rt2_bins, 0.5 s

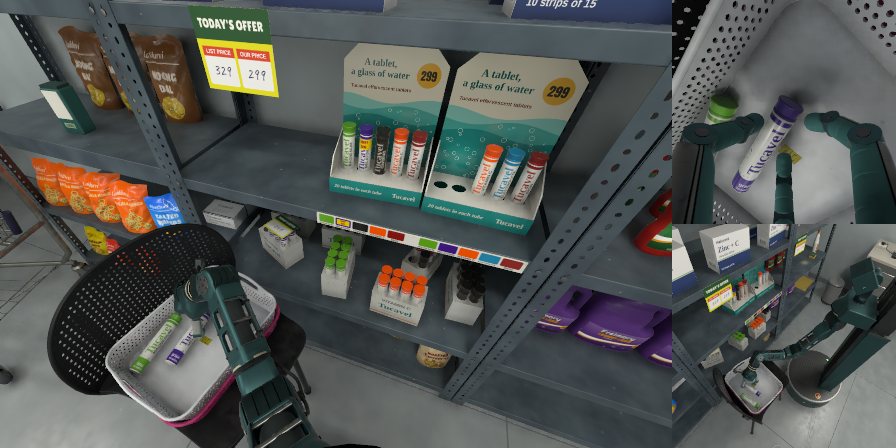R 452 424 147, 5 21 -98, -15 -96 -22, 50, tips 0 -33 153, 29 17 152, -29 17 153. Base. Head 9 43. Camera 112 13 851, 73 12 -68, 16 -99 0

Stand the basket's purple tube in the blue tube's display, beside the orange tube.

0 129 130 117 128 128 128 168 128 128 128 128 128 128 128 128 128 128 128 128 128 128
